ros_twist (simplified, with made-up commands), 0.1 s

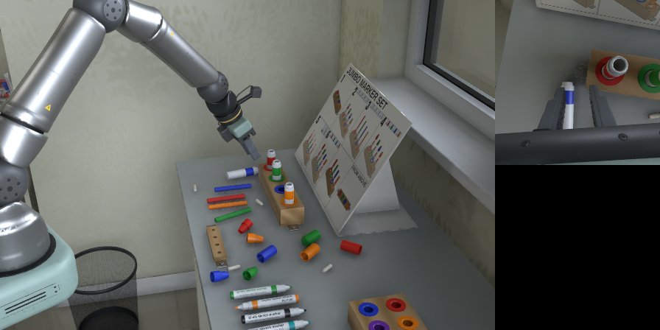R 685 39 79, 44 -11 -89, -24 -97 0, 29. Base. Camera -209 -1051 763, 56 69 -46, 77 -64 -2

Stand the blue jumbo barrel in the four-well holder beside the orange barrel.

twist: {linear: {x: 0.024, y: 0.046, z: -0.052}, angular: {x: 0.01, y: 0.98, z: -0.31}}
gripper: {position: 0.029}
cmd_vel: {linear: {x: 0.000, y: 0.000}, angular: {z: 0.00}}
